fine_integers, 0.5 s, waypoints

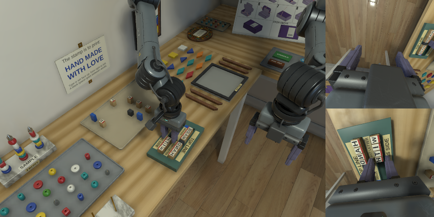R 340 -59 46, 0 0 -100, 8 -100 0, 30. L 330 240 216, 0 0 -100, 0 -100 0, 94. Base. Camera 778 247 725, -56 -43 -71, -60 80 -1
34004,-5886,4574,-31379,-1195,-12,2980,32991,24025,21575,31415,0,1,9400,0,0,0

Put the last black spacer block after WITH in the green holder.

33727,-10291,6743,-30199,8554,-39,2980,32964,23996,21564,31416,0,-1,9400,-21,-11,0
